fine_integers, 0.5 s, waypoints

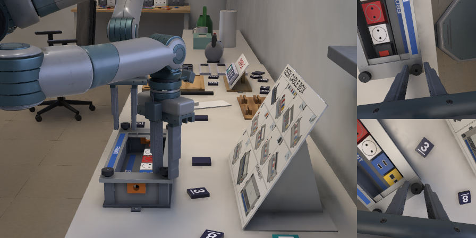R 614 -305 87, 0 0 -100, 73 -68 0, 37. L 486 30 86, 0 1 -100, -100 1 0, 37. Base. Camera 672 -1434 533, -3 96 -28, 100 3 0
61411,-30515,8668,28785,12483,15,3746,48570,2974,8560,-22030,22304,18,3677,0,0,0

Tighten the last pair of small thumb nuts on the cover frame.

61447,-30468,8631,15556,27292,-79,3746,48623,2976,8575,-31015,4620,8,3677,17,18,1
